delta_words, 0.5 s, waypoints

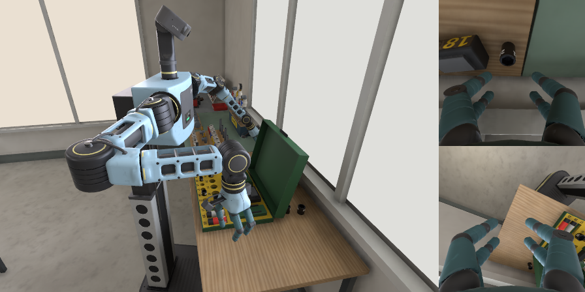R 35 496 486, 3 100 -1, -56 2 83, 43, tips 19 -30 131, 19 29 131, -19 29 131, -19 -30 131. L 279 724 1495, 52 85 10, -19 0 98, 62, tips 19 39 131, 19 -40 131, -19 -40 131, -19 40 131. Base. Camera 812, 0 45 89, 100 1 0

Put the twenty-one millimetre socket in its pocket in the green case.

R tipaway 0 open 1t500501500m500500500r500500500 L left 3 down 40 near 7 close 45t500475500i500523500m500523500r500476500 B500500500
